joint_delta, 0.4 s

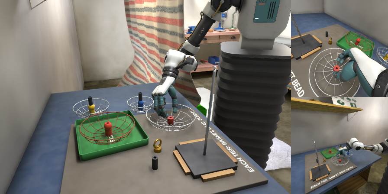R joints -10 30 117 14 -62 58, 447 -335 924, 24 33 -91, 82 -57 0, 36, tips 15 21 124, 24 72 125, 6 72 125, -10 40 66, -22 39 59. Torso joints 433. Base. Camera 1127 -207 1290, -87 -29 -40, -31 95 -2

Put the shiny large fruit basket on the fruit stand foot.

R497473462486538478488t500507500i500493500m500493500r500500500l500500500 B500500500
